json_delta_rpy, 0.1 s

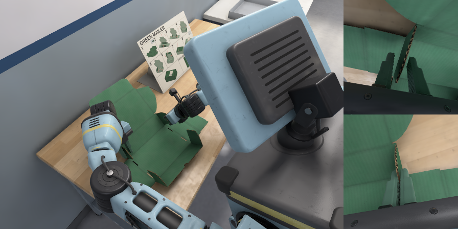R 570 -103 74, 63 2 -78, 2 -100 -1, 2. L 575 137 67, -35 0 -94, 2 -100 0, 22. Base. Camera 134 380 834, 42 -51 -75, -77 -64 0

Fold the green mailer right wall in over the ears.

{"right": {"grip": 0.00}, "left": {"grip": 0.00}}
